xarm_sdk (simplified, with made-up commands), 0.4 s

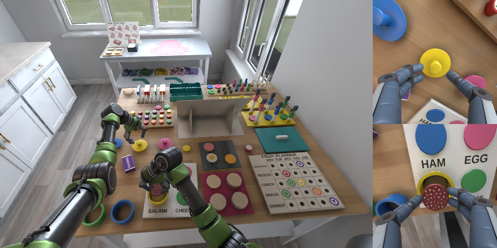R 449 112 962, -1 0 -100, -3 -100 0, 48, tips 0 -32 145, 12 32 146, -12 33 146. L 758 245 941, 1 -1 -100, 51 -86 1, 44, tips 0 31 145, 12 -30 146, -12 -30 146. Base. Camera 116 -2 1691, 70 -3 -71, -5 -100 0
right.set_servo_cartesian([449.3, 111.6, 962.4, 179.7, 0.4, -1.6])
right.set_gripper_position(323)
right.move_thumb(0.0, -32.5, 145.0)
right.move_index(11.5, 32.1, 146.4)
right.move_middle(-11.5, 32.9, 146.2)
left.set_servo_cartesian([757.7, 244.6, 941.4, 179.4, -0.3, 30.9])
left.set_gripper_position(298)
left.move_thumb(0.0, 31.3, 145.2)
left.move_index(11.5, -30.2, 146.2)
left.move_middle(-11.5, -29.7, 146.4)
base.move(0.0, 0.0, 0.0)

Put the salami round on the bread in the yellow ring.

right.set_servo_cartesian([449.1, 111.0, 938.8, 179.7, 0.4, -1.6])
right.set_gripper_position(225)
right.move_thumb(0.0, -29.1, 144.7)
right.move_index(11.5, 29.6, 146.2)
right.move_middle(-11.5, 30.6, 146.1)
left.set_servo_cartesian([757.7, 244.7, 941.4, 179.5, -0.3, 30.9])
left.set_gripper_position(297)
left.move_thumb(0.0, 31.4, 145.1)
left.move_index(11.5, -30.5, 146.4)
left.move_middle(-11.5, -29.7, 146.3)
base.move(-0.1, -0.2, 0.0)
